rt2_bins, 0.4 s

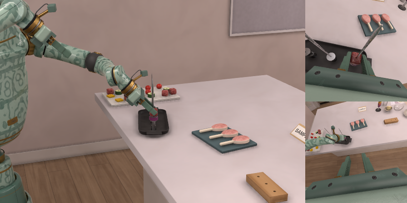R 525 -125 391, 48 52 -70, 74 -68 1, 34. L 676 240 89, 63 31 -71, 44 -90 0, 31. Base. Camera 1447 -1416 734, -40 86 -32, 91 42 -1

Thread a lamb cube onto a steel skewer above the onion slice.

0 128 128 128 128 128 128 176 128 128 128 128 128 128 161 128 128 128
